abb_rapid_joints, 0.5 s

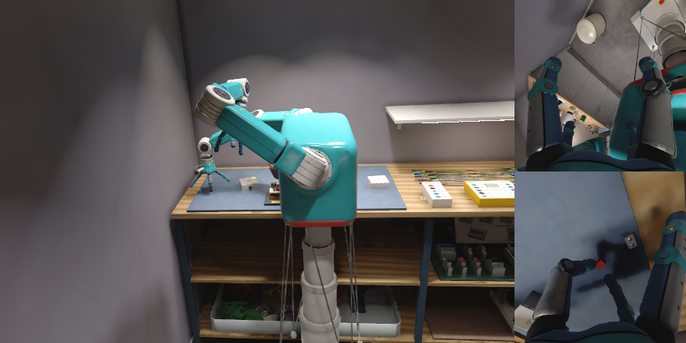R joints 64 60 -83 55 -81 68 -101, 534 -491 48, -1 0 -100, 29 -96 0, 21, tips 0 -17 123, 96 0 108, 0 17 123, -96 0 108. L joints 125 27 -74 100 -50 115 9, 272 60 425, 1 50 -87, -1 -87 -50, 126, tips 0 73 123, 73 0 123, 0 -73 123, -73 0 123. Torso joints 535. Base. Camera 24 1368 864, 13 -92 -37, -99 -11 -7
T_ROB_R: MoveAbsJ [64.2,59.9,-82.9,54.9,-81.3,67.8,-100.9], vmax, fine, tool0;
T_ROB_R: g_MoveTo 20.6;
T_ROB_R: Set_thumb [0.0,-16.9,122.9];
T_ROB_R: Set_index [96.5,0.0,108.3];
T_ROB_R: Set_middle [0.0,17.1,123.0];
T_ROB_R: Set_ring [-96.0,0.0,108.3];
T_ROB_L: MoveAbsJ [124.9,26.9,-74.2,99.6,-50.1,115.1,9.3], vmax, fine, tool0;
T_ROB_L: g_MoveTo 126.1;
T_ROB_L: Set_thumb [0.0,72.7,123.1];
T_ROB_L: Set_index [72.8,0.0,123.1];
T_ROB_L: Set_middle [0.0,-72.8,123.1];
T_ROB_L: Set_ring [-72.8,0.0,123.1];
Set_torso [535.5];
Set_base [0.0,0.0,0.0];

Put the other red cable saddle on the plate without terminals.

T_ROB_R: MoveAbsJ [62.4,57.7,-82.7,52.1,-81.4,65.8,-102.6], vmax, fine, tool0;
T_ROB_R: g_MoveTo 10.3;
T_ROB_R: Set_thumb [0.0,-10.8,122.9];
T_ROB_R: Set_index [96.4,0.0,108.4];
T_ROB_R: Set_middle [0.0,11.0,123.1];
T_ROB_R: Set_ring [-95.5,0.0,108.8];
Set_base [0.2,0.0,0.0];
